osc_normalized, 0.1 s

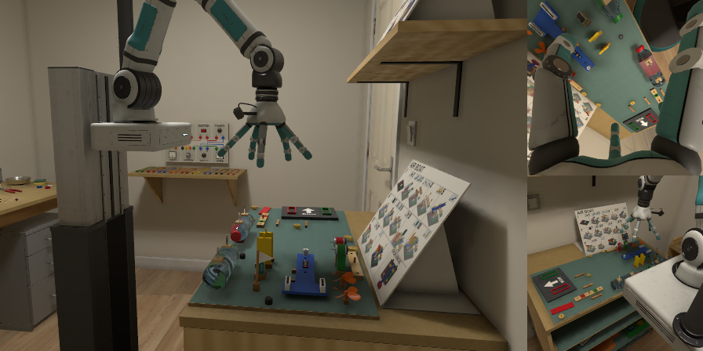R 484 -149 1136, 0 0 -100, 3 100 0, 158, tips 0 -90 147, 113 -37 129, 53 73 147, -53 73 147, -113 -37 129. Base. Camera 600 -1149 1245, -12 98 -15, 99 12 1

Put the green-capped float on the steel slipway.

[-0.047, -0.109, -0.002, -0.001, 0.001, -0.195, -0.88, 0.000, 0.022, 0.000, 0.000, 0.000, 0.000, -0.014, -0.018, 0.000, 0.014, -0.018, 0.000, 0.000, 0.000, 0.000, 0.000, 0.000, 0.000]
